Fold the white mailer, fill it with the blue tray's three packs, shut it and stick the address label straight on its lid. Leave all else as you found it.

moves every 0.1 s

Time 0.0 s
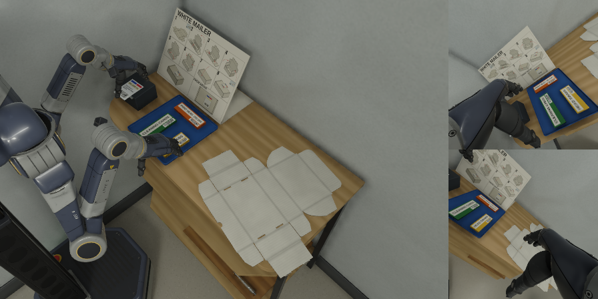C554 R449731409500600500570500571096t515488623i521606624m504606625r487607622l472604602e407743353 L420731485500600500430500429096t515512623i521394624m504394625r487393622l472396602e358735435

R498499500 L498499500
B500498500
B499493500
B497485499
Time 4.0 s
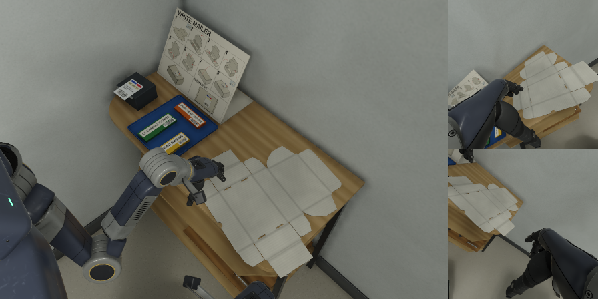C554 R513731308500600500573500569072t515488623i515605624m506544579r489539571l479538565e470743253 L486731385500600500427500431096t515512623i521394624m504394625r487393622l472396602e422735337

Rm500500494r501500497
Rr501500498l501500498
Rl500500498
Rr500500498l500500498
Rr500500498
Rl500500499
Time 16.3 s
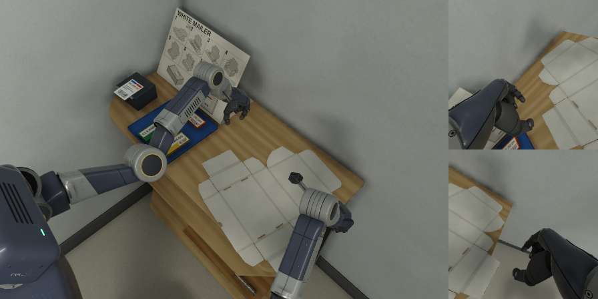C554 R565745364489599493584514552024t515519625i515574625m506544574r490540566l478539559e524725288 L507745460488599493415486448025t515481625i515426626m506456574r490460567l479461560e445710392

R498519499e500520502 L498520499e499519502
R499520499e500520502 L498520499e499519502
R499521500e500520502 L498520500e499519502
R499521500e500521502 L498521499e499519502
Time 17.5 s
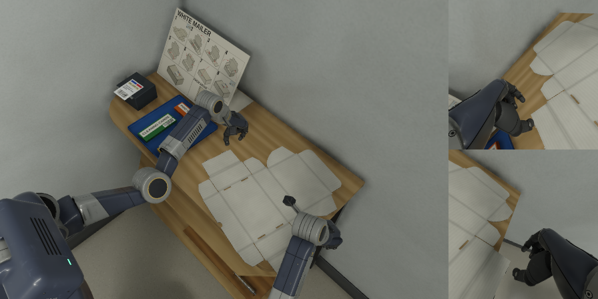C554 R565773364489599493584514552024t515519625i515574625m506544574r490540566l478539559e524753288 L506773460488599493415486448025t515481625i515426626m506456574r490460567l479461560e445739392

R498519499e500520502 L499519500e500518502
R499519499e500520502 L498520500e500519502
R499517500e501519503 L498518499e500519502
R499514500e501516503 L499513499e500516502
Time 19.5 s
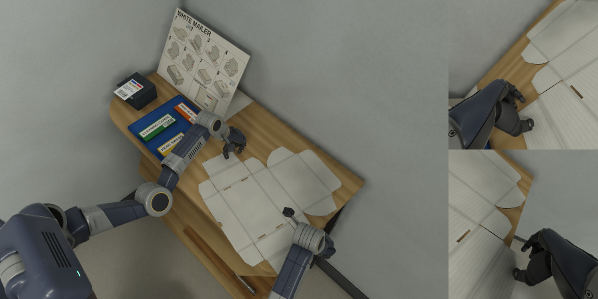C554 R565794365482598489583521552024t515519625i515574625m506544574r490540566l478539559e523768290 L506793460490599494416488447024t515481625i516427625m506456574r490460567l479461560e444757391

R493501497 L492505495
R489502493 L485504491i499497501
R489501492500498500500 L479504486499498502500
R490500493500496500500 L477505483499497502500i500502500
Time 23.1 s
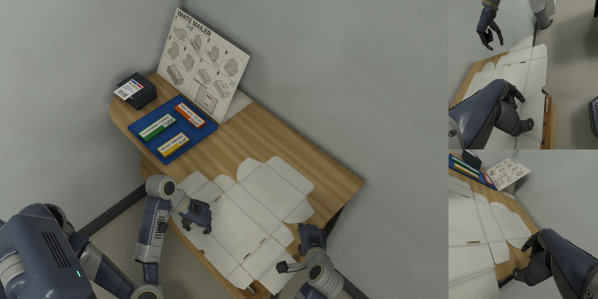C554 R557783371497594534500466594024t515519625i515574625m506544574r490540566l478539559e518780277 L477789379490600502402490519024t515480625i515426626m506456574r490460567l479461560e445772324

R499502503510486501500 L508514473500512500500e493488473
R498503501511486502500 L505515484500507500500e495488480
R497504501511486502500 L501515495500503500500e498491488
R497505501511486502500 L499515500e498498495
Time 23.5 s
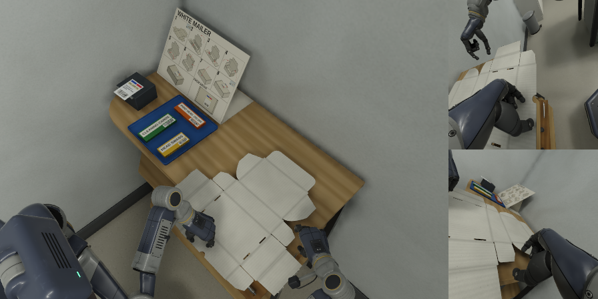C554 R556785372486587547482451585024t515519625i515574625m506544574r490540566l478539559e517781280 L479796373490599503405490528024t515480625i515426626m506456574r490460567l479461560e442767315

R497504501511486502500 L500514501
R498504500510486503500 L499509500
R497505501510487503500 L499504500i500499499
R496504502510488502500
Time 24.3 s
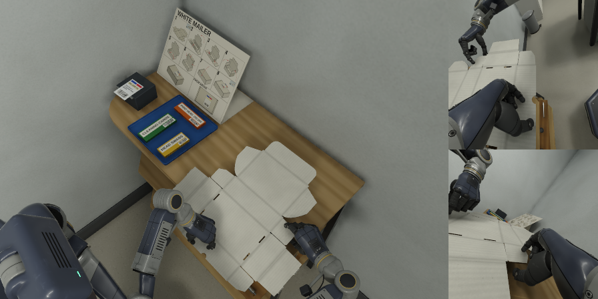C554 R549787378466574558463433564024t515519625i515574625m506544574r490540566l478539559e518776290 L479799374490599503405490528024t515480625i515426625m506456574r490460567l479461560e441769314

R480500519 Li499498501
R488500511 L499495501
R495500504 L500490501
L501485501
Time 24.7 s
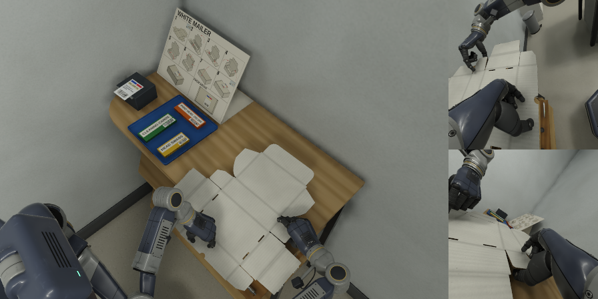C554 R545788383466574558463433565024t515519625i515574625m506544574r490540566l478539559e516779292 L479797374490599503405490528025t515480625i515424626m506456574r490460567l479461560e442768314

L502483503500501500500i500501500e511482502
Rt500500499e502498497 L508485510501506498500e516476507
L516488517503511495500e517483518
L521490522504514494500e517490527
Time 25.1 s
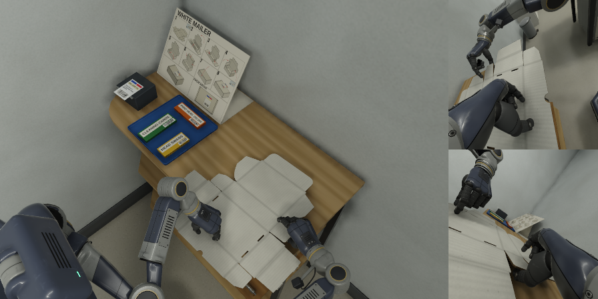C554 R545788382466574558463433564025t515519624i515574625m506544574r490540566l478539559e516779291 L485790379495600507408493539025t515480625i515425626m506456574r490460567l479461560e448760318

L522491525504515493500
L522492525504516493500
L521494523503515494500
L518503519502509496500
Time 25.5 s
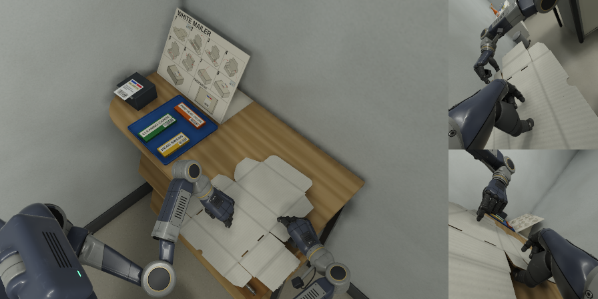C554 R545788383466574558463433564025t515519624i515574625m506544574r490540566l478539559e516779291 L496788390506599512419498558025t515480625i515425626m506456574r490460567l479461560e454758332

Rt500500501 L513513514501503497500
L508517509500501499500e501503508
L505516506
Rt500501500 L502514503
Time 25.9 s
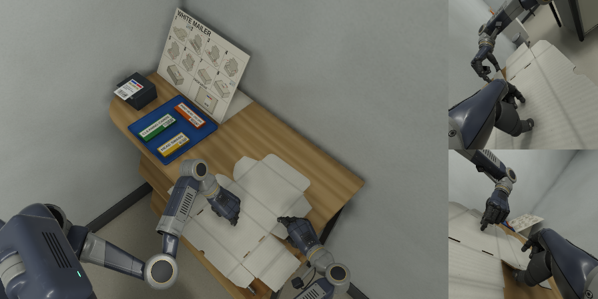C554 R545787382466574558463433564026t515518625i515574625m506544574r490540566l478539559e516779291 L500793394508599511420499560024t515481625i516427625m506456574r490460567l479461560e455758337

L499516502
Rt500502500 L499517502
hold
Li500497501
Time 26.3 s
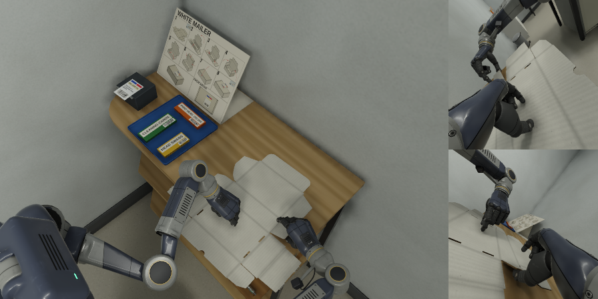C554 R545787382466574558463433564026t514518625i515574625m506544574r490540566l478539559e516779291 L500793393508599512420499559025t515482624i515428625m506456574r490460567l479461560e455759337

L498517503i500496501
Rt501502499 Li500495501
hold
R501500502 Li500494501
R501500503t501502500
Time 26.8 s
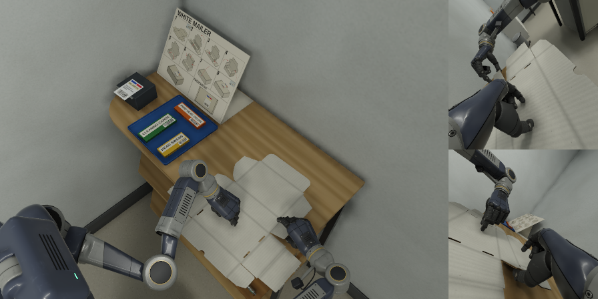C554 R545787382466574558463433564025t515519624i515574625m506544574r490540566l478539559e517778292 L500793393508599512420499559024t515481624i515428625m506456574r490460567l479461560e455759337

R501500503 Li499494501
hold
Li499493502
Lt501499500
R499498505498500499500t499502500 Li499492502
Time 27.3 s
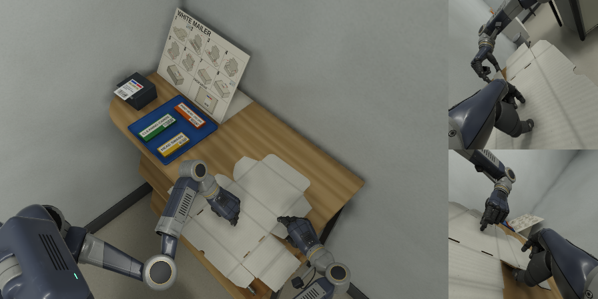C554 R545787383466574558463433565025t516519624i515574625m506544574r490540566l478539559e517778292 L500793393509599512420500560024t515481624i515428625m506456574r490460567l479461560e455759337

R496494514492500495500 Lt501498500
R492490520486499492500 Li499491501
R489490519484499491500
R487492518484500491500t499503499 Li499490501
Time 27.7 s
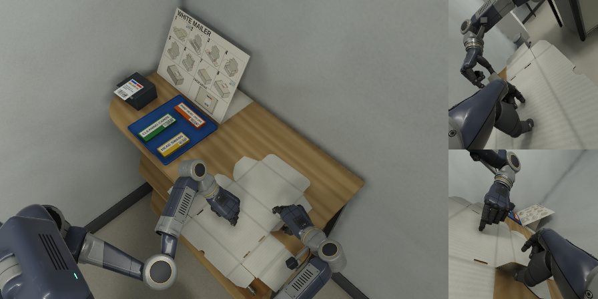C554 R542784389475588541456452576025t515519625i515574625m506544574r490540566l478539559e519772296 L500793394509599512420500560024t515481624i515427625m506456574r490460567l479461560e455759337

R487495517484501491500
R485499518485500491500 Li499490501
R485503518485500491500t500503500
R484506519485500491500
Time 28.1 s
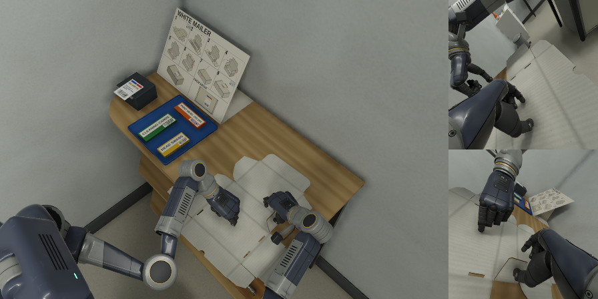C554 R535784396488597519451478584024t514519624i515574625m506544574r490540566l478539559e521765302 L500793394509599512420500560024t515480624i515427625m506456574r490460567l479461560e455759337

R484510518486500492500 Li499489501
R486514516488500493500e496486518
R489516513492500495500
R492516510495500497500 Li499489501
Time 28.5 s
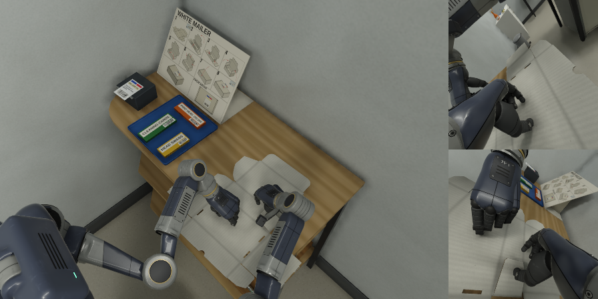C554 R530790401498600504450496586023t514521624i515574625m506544574r490540566l478539559e519759310 L499793394509599511420501560024t515480624i515426625m506456574r490460567l479461560e455759337

R495515506497500498500t501501500 Lt501500501
R498509503
R501501498501500501500t501501500 Li499489501
R501494493503500503500t502501500
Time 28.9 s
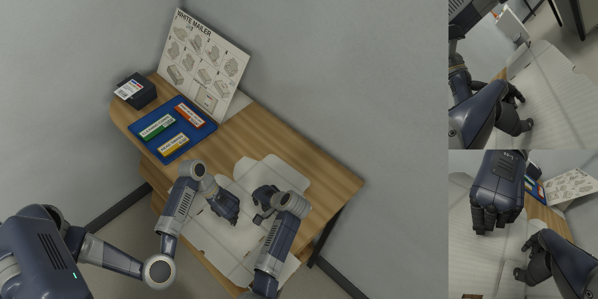C554 R529791401498600503450497586023t514521624i515574625m506544574r490540566l478539559e518759311 L499793394509599512420500559023t515479624i515426625m506456574r490460567l479461560e455759337

R501486487505500504500t502500500 Lt502501501
R498482479507500504500
R494483470509500505500t501499500 Lt502502500
R492487461511500507500t500499500e503529457 Li498488501
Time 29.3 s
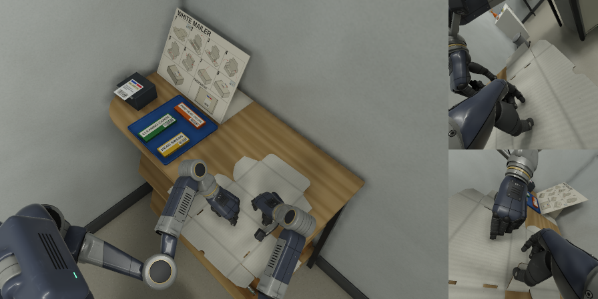C554 R527784390492599515450483585024t516520624i515574625m506544574r490540566l478539559e520767300 L500793394509599512420500560023t515480624i515426625m506456574r490460567l479461560e455759337

R494493456512500508500
R496498452514500509500t499499500 Lt501502500
R498502450515499510500
R499504450515499510500
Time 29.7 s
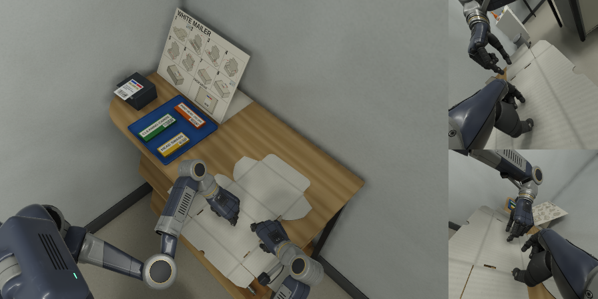C554 R524782369480591536454458578024t515520624i515574625m506544574r490540566l478539559e515783280 L500793394509599511420501560024t515480624i515427625m506456574r490460567l479461560e455759337

R499504450515500510500 Lt502502501
R498506451515500510500 Li499487500
R498509455515499509500 Li499486500
R499513461515499509500 L500517502
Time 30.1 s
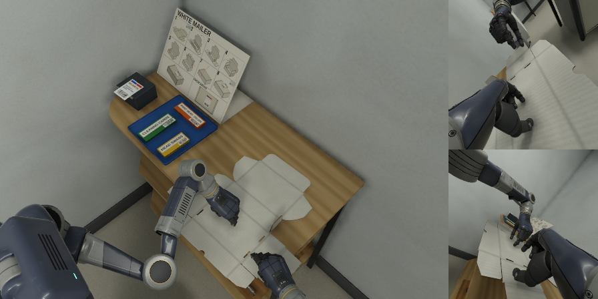C554 R523784349468576556461435566024t515519624i515574625m506544574r490540566l478539559e499797268 L499793394509599512420500559024t515480624i515426625m506456574r490460567l479461560e455759337

R499520470515499510500 Lt502503501
R499522480512499509500 Li498487501
R500513492506499505500 Lt502504501
hold
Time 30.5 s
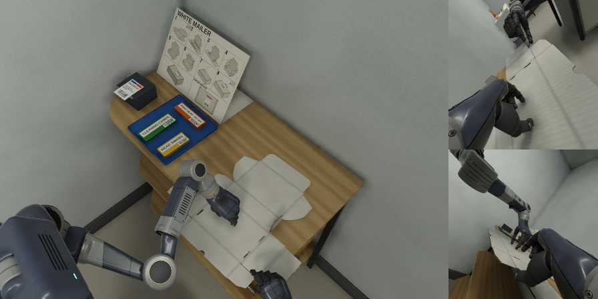C554 R522790342461564567468423555025t515519624i515574625m506544574r490540566l478539559e489803267 L499793394508599512420500560024t515480624i515426625m506456574r490460567l479461560e455759337

R501502502
hold
R499505504500500500500 Lt502505501
R494514509502500501500
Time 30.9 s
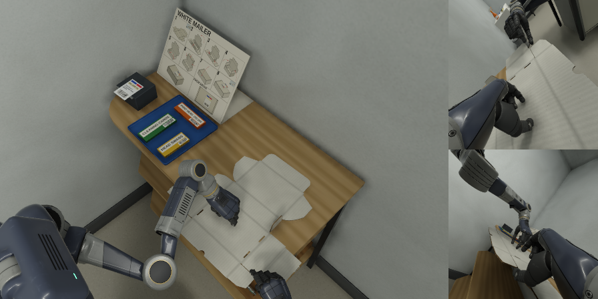C554 R521791342461563567468423555024t515519624i515574625m506544574r490540566l478539559e488803267 L499793394508599512420500560024t515480624i515426625m506456574r490460567l479461560e455759337

R489517515503500502500e488506501
R484510520501500501500 Li498486502
R484498519497500499500
R489485514492500496500 Lt502505501
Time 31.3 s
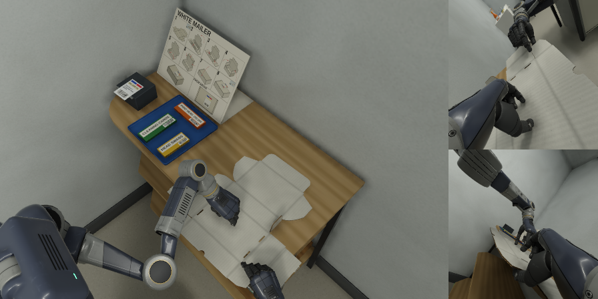C554 R515793349461564566468423556025t515519624i515574625m506544574r490540566l478539559e484806268 L500793394509599512420501560024t515481624i515427626m506456574r490460567l479461560e455759337

R494478509488500493500 Li498484501
R495478510485500491500
R492481513484500491500
R489485516484500491500 Li499483500
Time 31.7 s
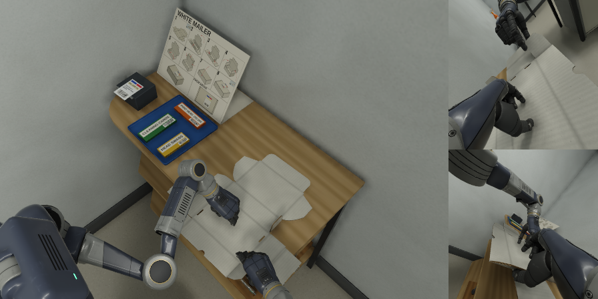C554 R511785353471582549458443571026t515518624i515574625m506544574r490540566l478539559e494801268 L500793394509599511420501560024t515480625i515427626m506456574r490460567l479461560e455759337

R487489517484500491500t500502500
R485493519484500491500t500503500 Lt503505501
R483497520484500491500 Li498483500
R482502521485500491500t500504500e524480514 Lt502506501
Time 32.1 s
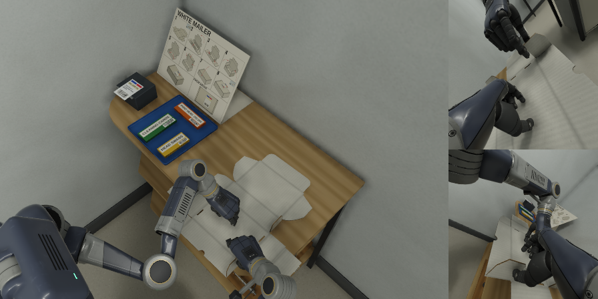C554 R505783360483595527452468582026t515518625i515574625m506544574r490540566l478539559e505793273 L500793394509599512420500560024t515480625i515427626m506456574r490460567l479461560e455759337

R482507520486500491500
R484511519488500492500 Li498483500
R486514517490500494500
R489516514493501496500 Li498482499
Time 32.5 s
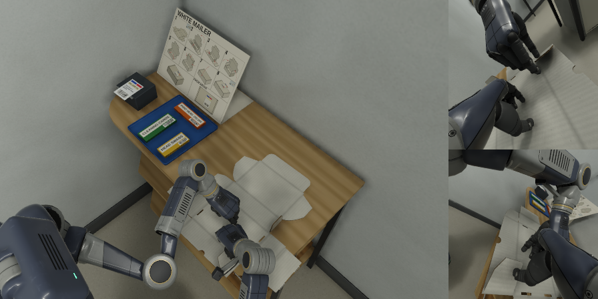C554 R499787366493599511450487585024t515520625i515574625m506544574r490540566l478539559e512787280 L500793394509599512420500560024t515480625i515426626m506456574r490460567l479461560e455759337

R492517510495500497500 Lt502507500
R495516506t501502499
R498511504499500499500 Lt501495499i501506500m500500499r500500499l500500499
R500502502498500499500 Lt501479496i503524498m500500497r500500497l500500498
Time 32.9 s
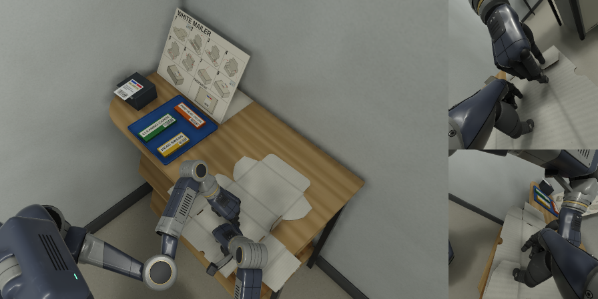C554 R496792368497600506449493586025t515519624i515574625m506544574r490540566l478539559e511787282 L500794393508599513420499559033t515482624i513413625m506456574r490460566l479461559e455759337

R500497502498501499500 Lt503467491i505538493l500500497
R497491503497502499500t501502500 Lt503465490i506540492m500500497r500500497
R492488505496504498500 Lt502478492m500500497r500500497l501500497
R483489510495507497500t500500501 L492514504501499503500t498526507i501495503m500500502r500500502l500500502
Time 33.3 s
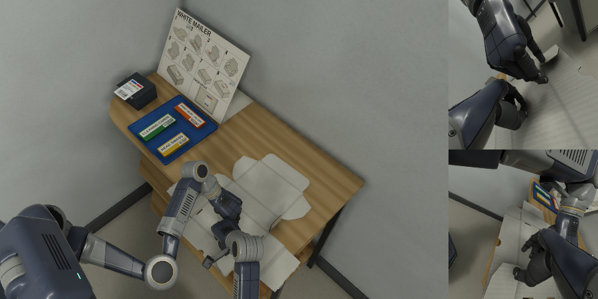C554 R495788370500600500454499589023t515521624i515574625m506544574r490540566l478539559e514783286 L502795393510599511420501560000t518451616i517441620m506456570r490460562l479461556e455759337

R479493511495508498500 L492512504i498482506m500500502r500500502l500500502
R487497507t500499501 Li498479506r500499503l500500503
Rt500499500 Lt499521504i498479504m500500502r500500502
R502501500500500500500 Lt500519503i498479503
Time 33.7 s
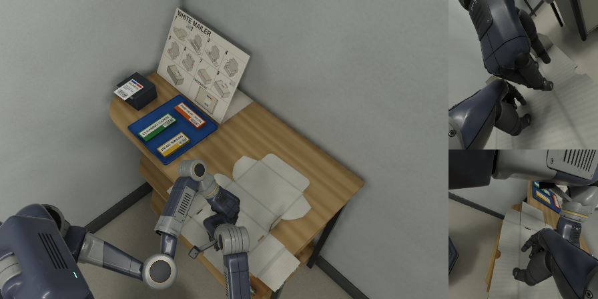C554 R490787372501600497459503591024t515520625i515574625m506544574r490540566l478539559e515781291 L500794394510599512419501559010t515471622i516435623m506456573r490460566l479461559e455759337

Lt500519503i498478503m500500502
Rt500499500 Lt501521503i498476503
Lt501522502i498474502
Lt502520501i498474501
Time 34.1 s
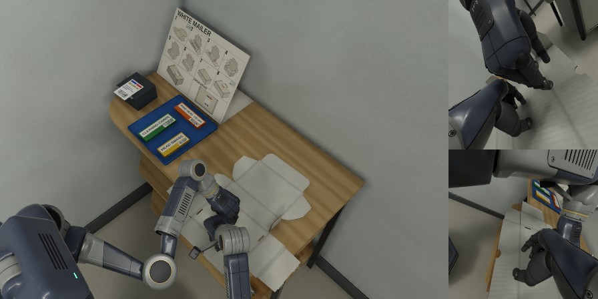C554 R490787372501600497459503591024t515519625i515574625m506544574r490540566l478539559e515781291 L500793394509599512419500559018t514478624i516433625m506456574r490460566l479461559e455759337

Lt502518501i498473501
Lt503514501i498473501
L499512501500499502500i498473501
L497501502500497502500t504508500i498472500
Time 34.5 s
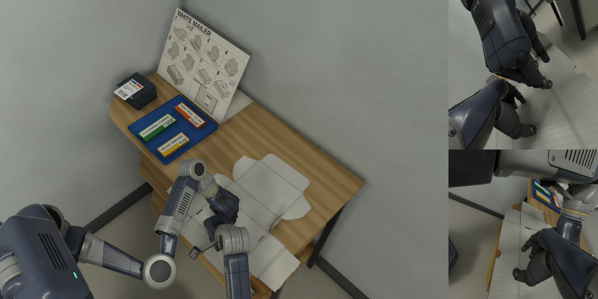C554 R490787372501600497459503591025t515519625i515574625m506544574r490540566l478539559e515781291 L499793395508599512419500558040t516494625i515422626m506456574r490460566l479461559e455759338

R500502499500501500500 L496491509498496500500t501497500
R498504494498504499500 L492484524494496495500t499489500i500493499e508485525
R494506487497507498500 L486481537490497491500t498488500i501515501e509481541
R493511482496509498500 L483484543487498489500t499491499i501520500e506482554
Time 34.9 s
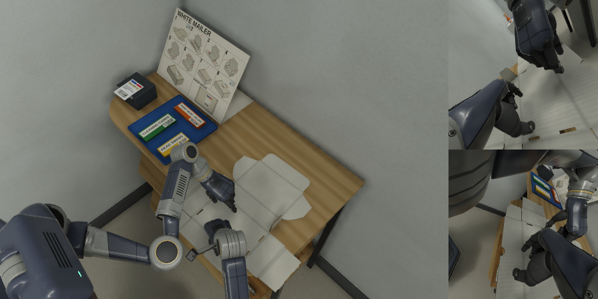C554 R490789368502600494466506594025t515519625i515574625m506544574r490540566l478539559e514782289 L496787406516599501417513554034t515484625i514413626m506456574r490460566l479461559e458754347

R494515483495509498500 L483486546486499488500i501517500e500485559
R497516491497505499500 L485487547487499488500e494486562
R499516498 L486490544487498489500i500503500e489487558
R500515500 L488496538488499488500e485492552
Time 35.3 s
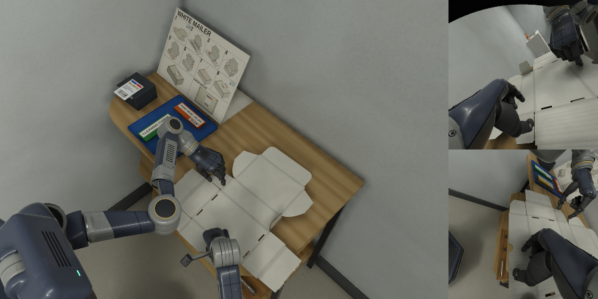C554 R489796365502599490472510595025t515519625i515574625m506544574r490540566l478539559e511787285 L490782426534592482420538547025t515481624i515425626m506456574r490460566l479461559e455747373

R500512500 L490502533489499486500
R499507500 L493508528491499485500
L495512522492500485500
L498513517493500487500
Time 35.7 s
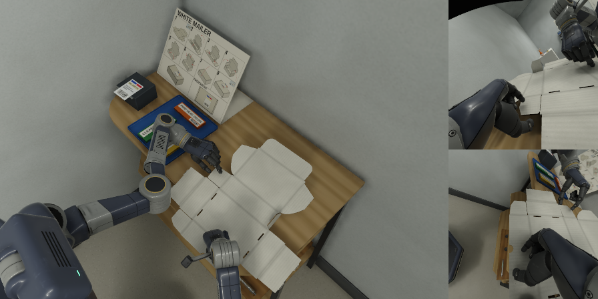C554 R489799365503599490472510595024t515519625i515574625m506544574r490540566l478539559e510789284 L489786437553579469431561540025t515481624i515425626m506456574r490460566l479461559e447749391

L503510510495499490500
L511505495497499495500
Ri499501500 L517501483
L519501479
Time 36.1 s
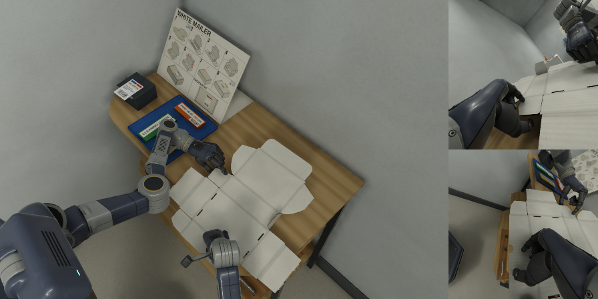C554 R489799365503599490472510595024t515519625i515574625m506544574r490540566l478539559e510789284 L494787434558574467435567537025t515481624i515425626m506456574r490460566l479461559e445751392

R500498499 L516501482e510497486
R501492500e507493503 L508501490i500501500
R501487502i500501500e509489505
R501484502 L499499500
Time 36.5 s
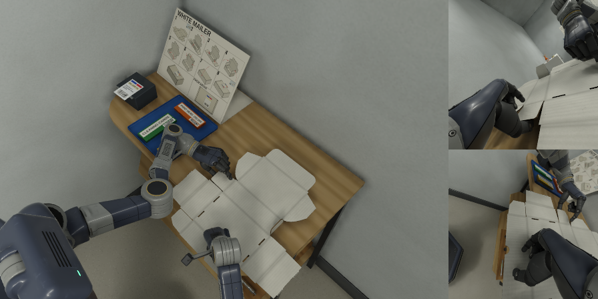C554 R489795365503599490472510595025t515519625i515574625m506544574r490540566l478539559e512786285 L498788431558574467435567537025t515481624i515425626m506456574r490460566l479461559e448750388

R504484505501498499500
R512487512503492498500
R520490519505487497500 Lt500499501
R523491523507485497500
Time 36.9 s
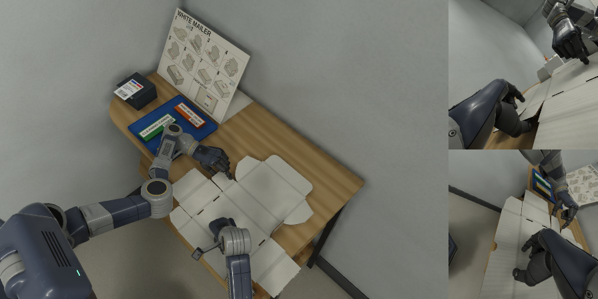C554 R496790372507600496459507591025t515519625i515575625m506544574r490540566l478539559e515781289 L498788431558574467435567537025t515481625i515425626m506456574r490460566l479461559e448750388

R524492523507484496500
R523493522507485496500 Lt500499500
R521498520506488497500
R516508516503493498500
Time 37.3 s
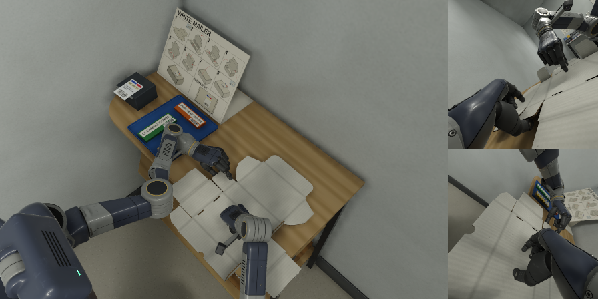C554 R506788382511599506442501581025t515519625i515575625m506544574r490540566l478539559e518776293 L498788431558574467435567537025t515481625i515425626m506456574r490460566l479461559e448750388

R512514512
R507516508
R504516504501500500500 Lt500500499
R501514501
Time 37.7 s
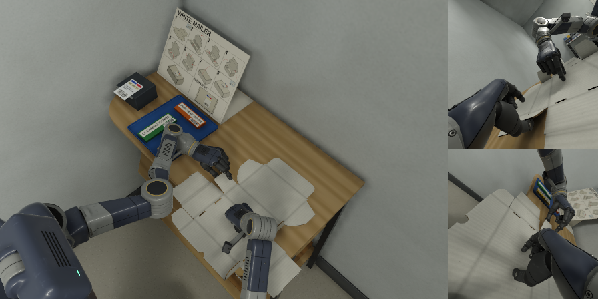C554 R509793386511599508441500580025t516519625i515573625m506544574r490540566l478539559e516777294 L498788431558574467435567537025t515481625i515425626m506456574r490460566l479461559e448750388

R501515499
R501516499499500500500
Lt501498500
hold
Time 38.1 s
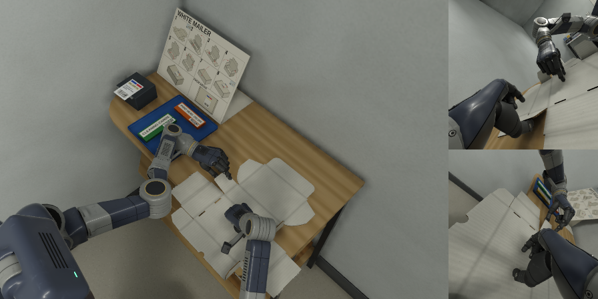C554 R509793386512599508441500581025t515519624i515574625m506544574r490540566l478539559e516777295 L497788431558574467435567537025t515481624i515425626m506456574r490460566l479461559e448750388

R501515499t500501500
Ri501501501
Ri501502501
R501515499 L502499501
L503499501
hold
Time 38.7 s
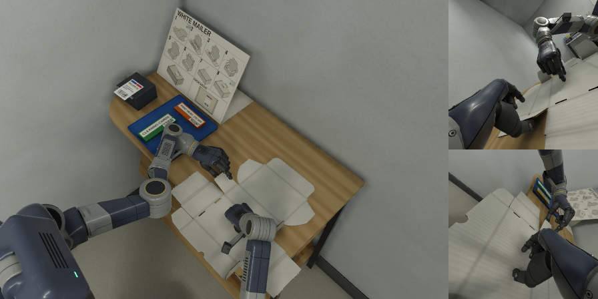C554 R509793386512599509441500581025t515518624i515573625m506544574r490540566l478539559e516777295 L498788431558574467435567537025t516481624i515425626m506456574r490460566l479461559e448750389

Rt499502501
Ri500503502 Lt499498500
hold
Rt499502500 Le499508500
Rt499503500 Le498515498
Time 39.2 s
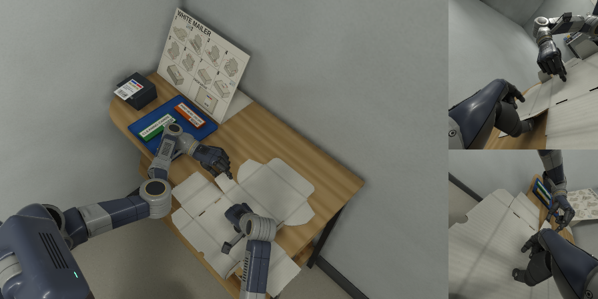C554 R509793386512599509441500581024t515519625i515573626m506544574r490540566l478539559e516777294 L498787431558574467435567537025t515481624i515425626m506456574r490460566l479461559e448752388

Ri501505501e499503496 Le496521497
Le494523497
Ri501505500 Le493522499
Ri500505500 L500501501500500499500e492521500
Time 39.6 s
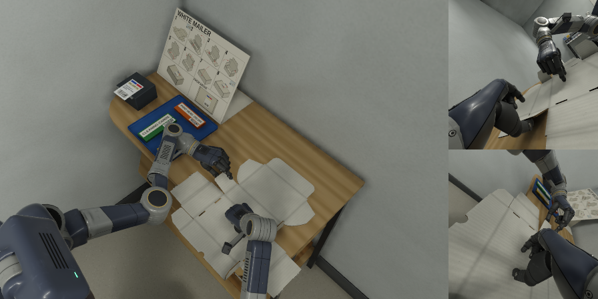C554 R509793386511599509441499581024t516519625i515573626m506544574r490540566l478539559e517777294 L498787431558575467435567537025t515481624i515426626m506456574r490460566l479461559e445761387

Le490521500
Rt498502500 Le489520501
Le488519502
Ri500505500 Le487519503
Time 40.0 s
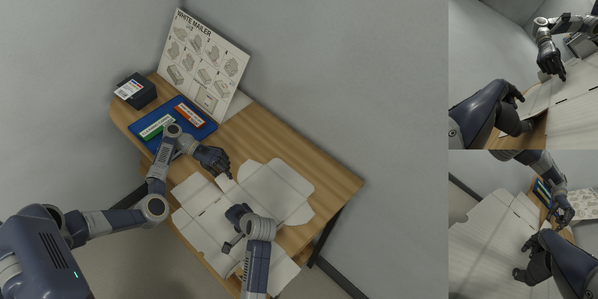C554 R509793385512599509441500581024t515519625i515574625m506544574r490540566l478539559e517776294 L498787431558574467436567537025t515480624i515426626m506456574r490460566l479461559e441770387

Le487518503
Le486516504
Lt500499500e485515505
Rt498502500 Le484514506
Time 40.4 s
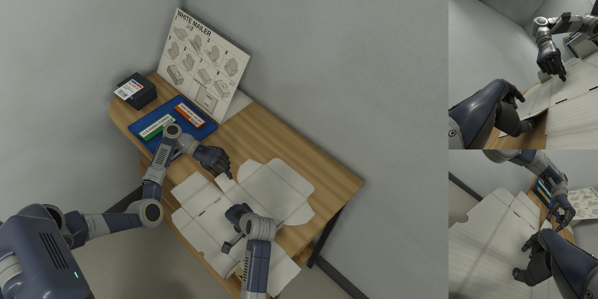C554 R509793385512599508441501581024t515520625i515574625m506544574r490540566l478539559e517776294 L498787431558574467436567537025t515480624i515426626m506456574r490460566l479461559e435777389

Le483513507
Rt498501499i500504501 Le483511507
Le483510508
Lt500499500e482509508
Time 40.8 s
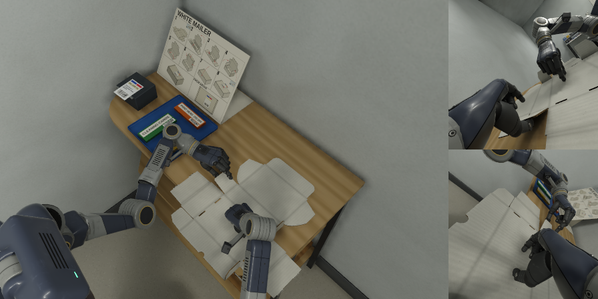C554 R509793386512599509441500581025t515519624i515574625m506544574r490540566l478539559e517777294 L498787431558574467436567537025t515481624i515426626m506456574r490460566l479461559e427782392

Rt499502500i500502501 Le482508509
Rt500507500i501495500m500500499r500500499 Le482506509
Rt500513499i501489499m500500497r500500497l501500497 Le482505510
Rt501517497i502486497 Le482503510
